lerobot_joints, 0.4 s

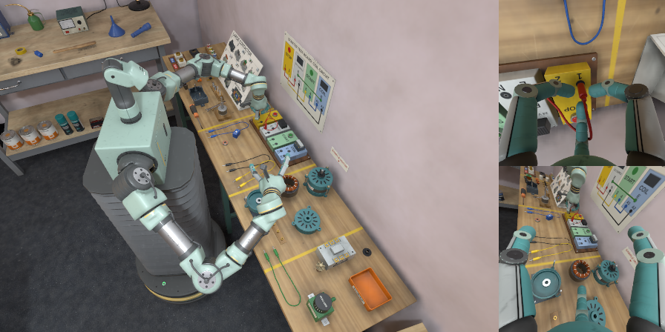R joints 46 43 -34 107 -94 72 -143, 503 -85 302, 15 93 -34, 97 -20 -11, 142, tips 0 -82 147, 71 41 147, -71 41 147. L joints 67 61 -81 85 -139 95 132, 502 483 72, 4 17 -98, -71 69 9, 24, tips 0 20 133, 17 -10 132, -17 -10 133. Torso joints 419. Base. Camera 371 -786 1220, 4 62 -78, 100 -7 0
{"right_j1.pos": 45.8, "right_j2.pos": 42.8, "right_j3.pos": -33.8, "right_j4.pos": 107.0, "right_j5.pos": -93.6, "right_j6.pos": 71.6, "right_j7.pos": -142.9, "right_grip.pos": 100, "right_thumb_x.pos": 0.0, "right_thumb_y.pos": -81.8, "right_thumb_z.pos": 146.7, "right_index_x.pos": 70.7, "right_index_y.pos": 40.8, "right_index_z.pos": 146.7, "right_middle_x.pos": -70.7, "right_middle_y.pos": 40.8, "right_middle_z.pos": 146.7, "left_j1.pos": 67.1, "left_j2.pos": 61.4, "left_j3.pos": -80.9, "left_j4.pos": 84.7, "left_j5.pos": -139.1, "left_j6.pos": 95.4, "left_j7.pos": 132.1, "left_grip.pos": 17, "left_thumb_x.pos": 0.0, "left_thumb_y.pos": 19.7, "left_thumb_z.pos": 132.8, "left_index_x.pos": 17.3, "left_index_y.pos": -10.0, "left_index_z.pos": 132.3, "left_middle_x.pos": -17.0, "left_middle_y.pos": -10.0, "left_middle_z.pos": 132.5, "t1.pos": 419.4, "forward.pos": 0.0, "left.pos": 0.0, "turn_left.pos": 0.0}

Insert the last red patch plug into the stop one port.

{"right_j1.pos": 45.8, "right_j2.pos": 42.8, "right_j3.pos": -33.8, "right_j4.pos": 107.0, "right_j5.pos": -93.6, "right_j6.pos": 71.6, "right_j7.pos": -142.9, "right_grip.pos": 100, "right_thumb_x.pos": 0.0, "right_thumb_y.pos": -81.8, "right_thumb_z.pos": 146.7, "right_index_x.pos": 70.7, "right_index_y.pos": 40.8, "right_index_z.pos": 146.8, "right_middle_x.pos": -70.7, "right_middle_y.pos": 40.8, "right_middle_z.pos": 146.8, "left_j1.pos": 67.6, "left_j2.pos": 61.6, "left_j3.pos": -80.2, "left_j4.pos": 83.2, "left_j5.pos": -136.7, "left_j6.pos": 95.7, "left_j7.pos": 129.5, "left_grip.pos": 17, "left_thumb_x.pos": 0.0, "left_thumb_y.pos": 19.9, "left_thumb_z.pos": 132.8, "left_index_x.pos": 17.3, "left_index_y.pos": -10.0, "left_index_z.pos": 132.2, "left_middle_x.pos": -17.7, "left_middle_y.pos": -10.3, "left_middle_z.pos": 132.3, "t1.pos": 419.4, "forward.pos": 0.0, "left.pos": 0.0, "turn_left.pos": 0.0}
